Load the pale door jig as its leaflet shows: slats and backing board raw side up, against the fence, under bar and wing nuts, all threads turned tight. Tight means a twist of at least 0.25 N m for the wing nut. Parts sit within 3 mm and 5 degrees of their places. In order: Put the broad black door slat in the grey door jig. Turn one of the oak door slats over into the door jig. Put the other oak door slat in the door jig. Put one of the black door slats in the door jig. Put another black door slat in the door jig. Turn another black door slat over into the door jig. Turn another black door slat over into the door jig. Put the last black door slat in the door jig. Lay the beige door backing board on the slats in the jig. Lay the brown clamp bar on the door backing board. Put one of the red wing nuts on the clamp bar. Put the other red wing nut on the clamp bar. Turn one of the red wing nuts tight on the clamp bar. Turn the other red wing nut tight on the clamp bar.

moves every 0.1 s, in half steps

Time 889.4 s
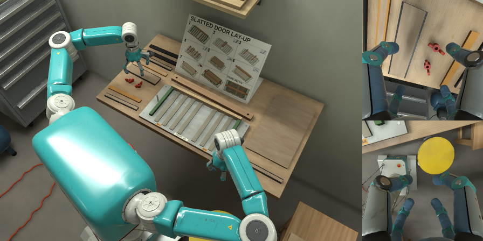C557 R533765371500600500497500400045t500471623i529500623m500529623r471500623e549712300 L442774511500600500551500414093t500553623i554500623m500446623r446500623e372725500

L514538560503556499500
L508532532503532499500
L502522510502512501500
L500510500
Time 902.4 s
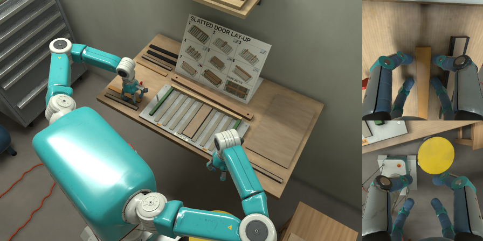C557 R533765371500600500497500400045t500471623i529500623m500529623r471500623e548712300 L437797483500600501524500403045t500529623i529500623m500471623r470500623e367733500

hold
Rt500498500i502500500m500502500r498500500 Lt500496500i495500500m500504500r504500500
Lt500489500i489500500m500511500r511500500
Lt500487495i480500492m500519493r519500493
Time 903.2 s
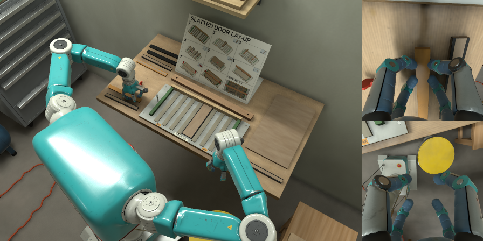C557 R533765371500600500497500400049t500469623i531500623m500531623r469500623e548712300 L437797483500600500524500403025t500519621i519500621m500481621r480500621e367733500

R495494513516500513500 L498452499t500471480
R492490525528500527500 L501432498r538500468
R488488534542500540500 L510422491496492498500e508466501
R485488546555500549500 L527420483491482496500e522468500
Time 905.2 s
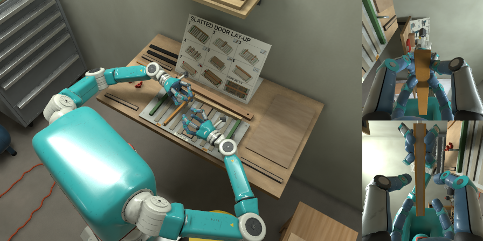C557 R504753425432500573448571452049t500469623i531500623m500531623r469500623e550758314 L504754445568502426553429547024t500519620i519500621m500481621r481500620e398770490

L499498497498500499500
hold
hold
hold
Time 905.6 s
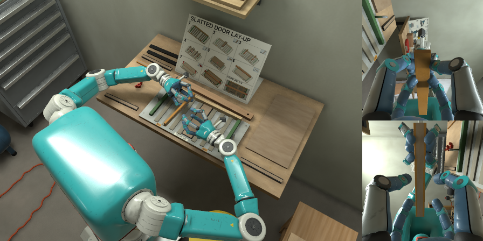C557 R503753424432500573448571452049t500469623i531500623m500531623r469500623e550758314 L504754445568500426552429548024t500519620i519500621m500481621r481500620e398770490

hold
R497496497
hold
R498496499
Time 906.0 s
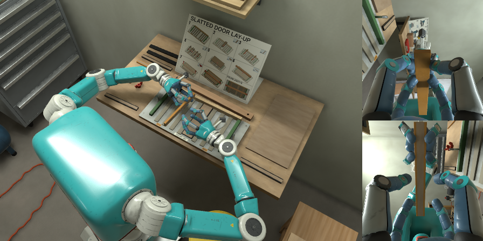C557 R503753424432500573448571452049t500469623i531500623m500531623r469500623e550758313 L504754445568500426552429548024t500519620i519500621m500481621r481500620e398770490

hold
hold
R491496505500496500500
R484494513500490500500e504496526 Li460501465m501539467r538501468
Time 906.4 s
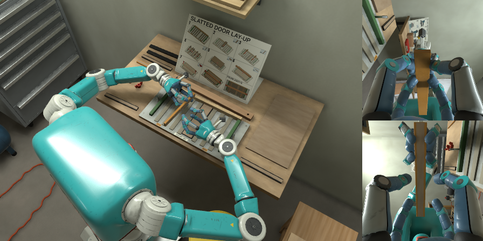C557 R503753425431500573449571451049t500469623i531500623m500531623r469500623e550758315 L504754445568500426552429548024t500519620i519500621m500481621r481500620e398770490

R474492520500484500500 Li460501465m501539467r538501468
R469492526500482500500 Li460501465m501539467r538501468
R470494524499488502500 Li460501465m501539467r538501468
R474496520500494500500 Li460501465m501539467r538501468
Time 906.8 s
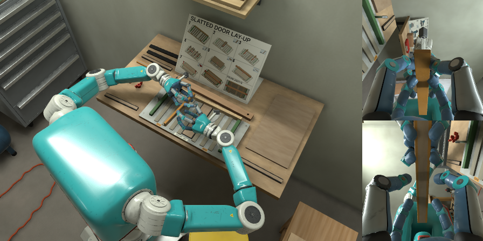C557 R497752430424500564454570446049t500469623i531500623m500531623r469500623e550758324 L504754445568500426552429548024t500519620i519500621m500481621r481500620e398770490

R484496513 Li460501465m501539467r538501468
R489496506 Li460501465m501539467r538501468
R495496502 Li460501465m502539467r538501468
Li460501465m502539467r538501468
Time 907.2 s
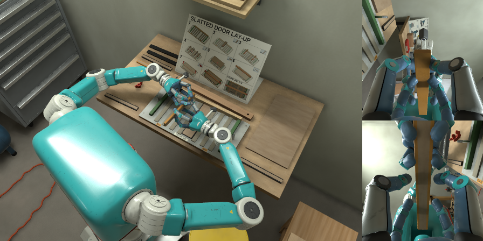C557 R494752432423500564455570445049t500469623i531500623m500531623r469500623e550758327 L504754445568500426552429548024t500519620i519500621m500481621r481500620e398770490

Li460501465m502539467r538501468
Li460501465m502539467r538501468
Rt500504500i496500500m500496500r504500500 Li460501465m502539467r538501468
Rt500512500i488500500m500488500r512500500 Li460501465m502539467r538501469
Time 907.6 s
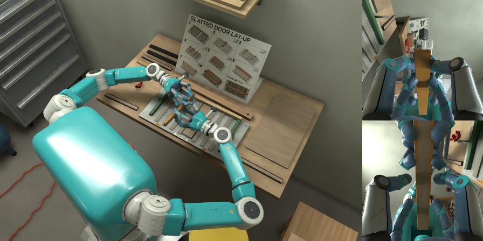C557 R494752432423500564455570445048t500469623i531500623m500531623r469500623e550758327 L504754445568500426552429548024t500519620i519500621m500481621r481500620e398770490

Rt500512500 Li460501465m502539467r538501469
Rt500504499i494500499m500494499r506500499 Li460501465m502539467r538501469
Rt500513493i479500490m500480490r520500490 Li460501465m502539467r538501468
Rt500523486i467500478m500467478r532500479 Li460501465m502539467r538501468
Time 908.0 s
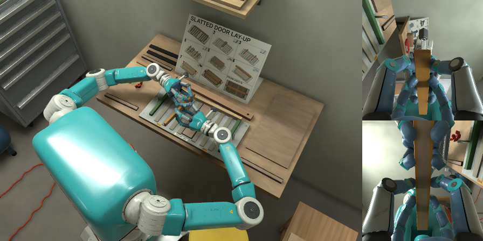C557 R494752432423500564455570445031t500478623i523500623m500523623r478500623e550758327 L504754445568500426552429548024t500519620i519500621m500481621r481500620e398770490

Rt500523486i467500477m500467478r532500478 Li460501465m502539467r538501468
Ri468500478m500469479 Li460501465m502539467r538502468
Ri469500479m500470480r530500480 Li460501465m502539467r538502468
Rt500520488i469500480 Li460501465m502539467r538502468
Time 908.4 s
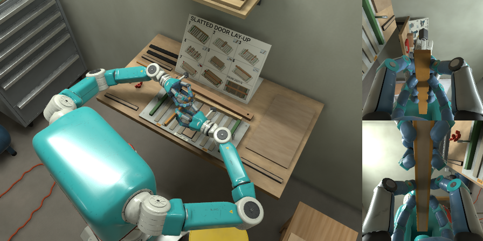C557 R494752432423500564455570445025t500481621i520500622m500520621r481500621e550758327 L504754445568500427552429548024t500519620i519500621m500481621r481500621e398770490

Li460501465m502539467r538502468
Li460501465m502539467r538502469
Li460502465m502539467r538502469
L497498501t500477486i466501476m502532477r531501478
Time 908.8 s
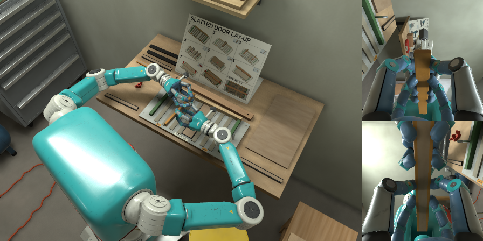C557 R494752432423500564455570445025t500481621i520500622m500520621r481500621e550758327 L504754445568500427552429548024t500519620i519500621m500481621r481500621e398770490

Lt500492496i487501494m501513494r512501494
Rt500522486i467500477m500468477r531500478 L497498501t500501500i501500500m500499500r499500500
Rt500521487i468500478m500469479r531500479 Lt500502500i502500500m500498500r499500500
Rt500523485i466500475m500466476r533500476 L495498502t500503500i502500500m500498500r498500500
